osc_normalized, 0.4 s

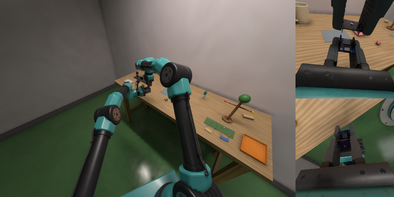R 754 -322 182, 0 0 -100, -100 1 0, 25. L 754 -322 122, 0 -100 2, -100 0 0, 25. Camera 49 -31 660, 71 -28 -65, -37 -93 0

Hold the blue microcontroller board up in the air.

[-0.003, 0.003, 0.024, 0.000, 0.000, 0.000, 1.00, 0.000, 0.000, 0.000, 0.000, 0.000, 0.000, 0.99]
